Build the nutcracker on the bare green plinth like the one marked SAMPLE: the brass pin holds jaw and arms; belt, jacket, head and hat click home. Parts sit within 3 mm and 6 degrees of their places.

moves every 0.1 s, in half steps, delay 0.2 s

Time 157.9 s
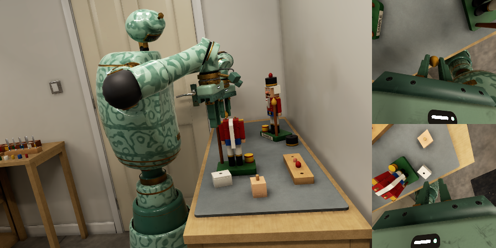C513 R514558461500600501457500410023e460515414 L530571545499600500419500442023e545512613

L467464389e483478391
L467468391
L468478399
L479500430
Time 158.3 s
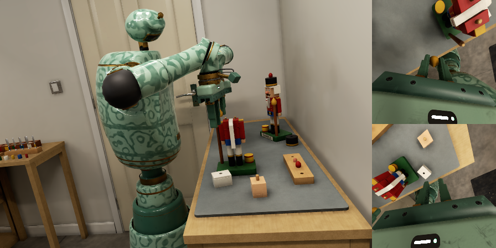C513 R514558461500600501457500410023e461516414 L522564522499600501418500442023e541506589

L489522465
L498520488
hold
L500500500
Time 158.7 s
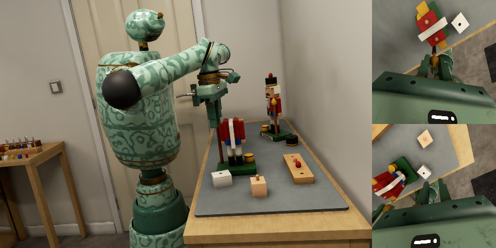C513 R514558461500600501457500410023e460516414 L518565509499600500418499442023e537507579

hold
hold
L502506502
L504514501498500500500
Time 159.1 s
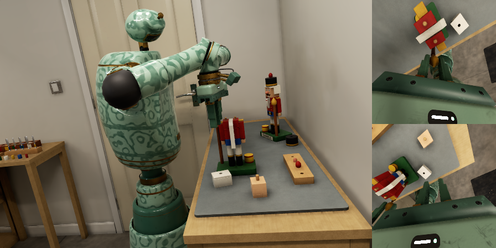C513 R514558461500600501457500410023e460516414 L518565509499600500418499442023e538508579

L502518502
L500516502
L500516500
L500518500
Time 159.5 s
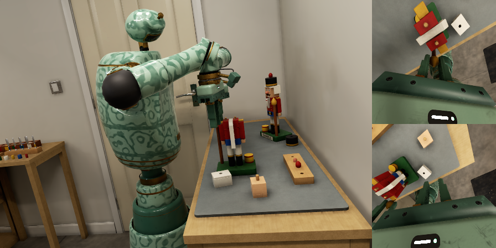C513 R514558461500600501457500410023e460516414 L519568509499600499418498442023e538510580

L498512500
hold
hold
hold
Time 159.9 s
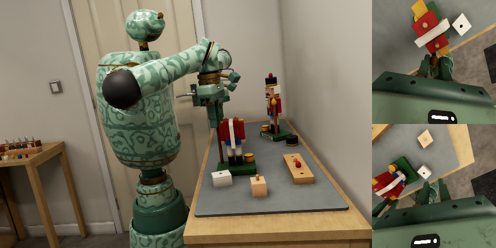C513 R514558461500600501457500410023e460516414 L519571509499600499418499442023e538512580

L500500500
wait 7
L500500500500500500511
hold
hold
hold
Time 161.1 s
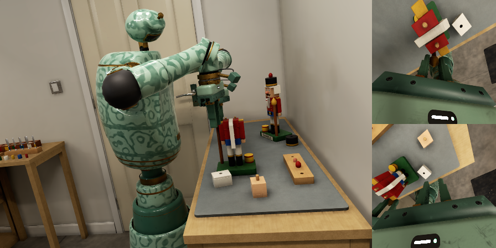C513 R514558461500600501457500410023e460516414 L519571509499600499418499442034e538512580

R502504500500502500540 L498494502
R516522496500514500540 L498482502
R531544490500530500528 L500470500
R545560486500548500500 L500460500
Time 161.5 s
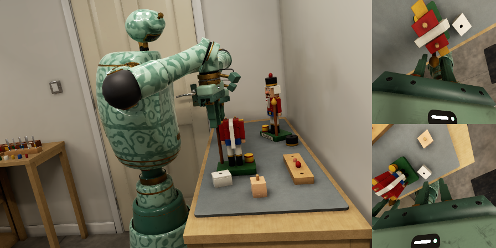C513 R515559461500600501456500410055e461516415 L519570509499600499418499442034e538510580

R550570483500562500500 L501454506
R548570483498570498500 L506452531
R546566484498572498500 L512454559
R545562486500572498500 L519458580
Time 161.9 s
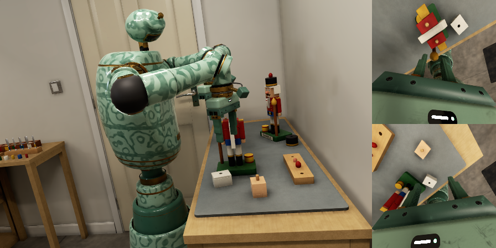C513 R524572458499600501426500433068e467521416 L519561510499600499418499442034e538503583

R545566486500572498500 L520462590502500500500e517478584
R548572483500570498500 L520466592
R546576484498564498500 L520472586
R535566487498546498500 L515478569
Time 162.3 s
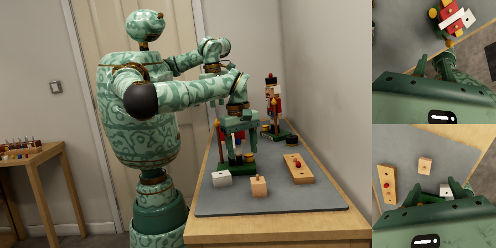C513 R534587455499600501402499479068e473526419 L523553527500600499418499442034e542498600

R519552493500528498500 L508486547
R508528497 L503492524
R502508498500504498500
hold
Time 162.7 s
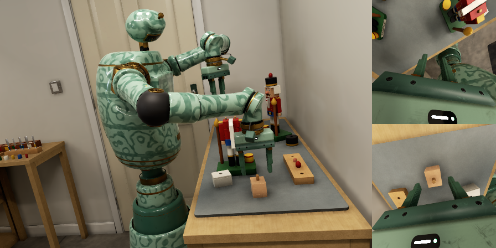C513 R540600452499600500400499509068e477531421 L526549540500600499418499442034e542496611

L500500500
hold
hold
R498510500
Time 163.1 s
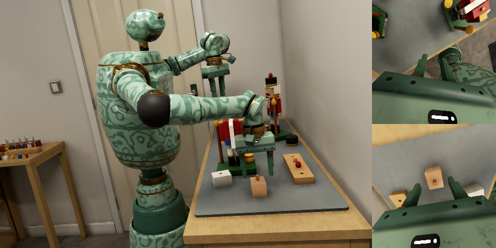C513 R541600452500600500400500509068e477531421 L527549540500600499418499442034e542495611

R496526501
R496534503
R498532502502500500500
R498530500
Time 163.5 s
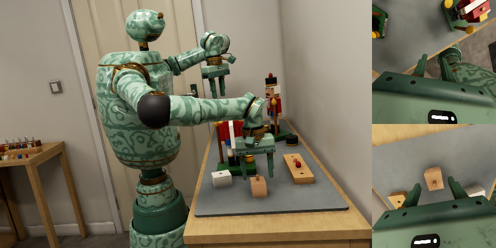C513 R540604452500600500400500510068e477533421 L527549540500600500418499442034e542495611

R498528500
R498518500
hold
R500500500
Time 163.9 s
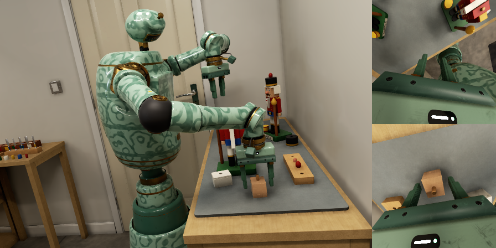C513 R540610453500600501400500509068e477535422 L527549540500600500418499442034e542495611

R500498500500500500460
R500498500500500500460
R500498500500500500460
R498500502500500500490
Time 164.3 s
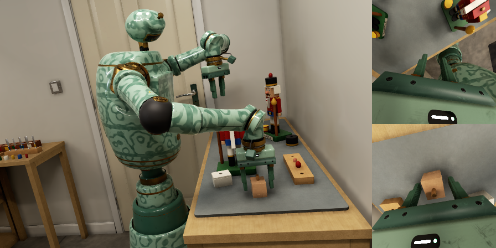C513 R540610452500600501400500509043e477535422 L527549540500600500418499442034e542495611

R498500502500500500490
R500500500500500500490
R500500500
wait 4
R500472500500494500500
R500442502500486500500
